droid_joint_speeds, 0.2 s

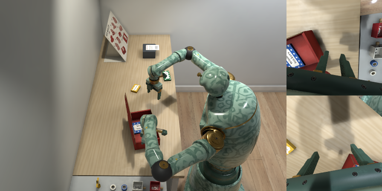R joints 113 37 -99 98 129 -103 28, 543 -172 116, 0 1 -100, -90 43 0, 86. L joints 124 59 -105 126 132 -103 96, 432 246 136, 0 0 -100, 1 100 0, 30. Torso joints 209. Base. Camera 149 1048 1389, 26 -66 -71, -94 -35 -2

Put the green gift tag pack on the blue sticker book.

[-0.17, 0.68, 0.19, 0.09, -0.07, -0.20, -1.16, 0.22, 0.00, 0.00, 0.00, 0.00, 0.00, 0.00, 0.00, 0.72, 0.000, 0.000, 0.000, 0.00]
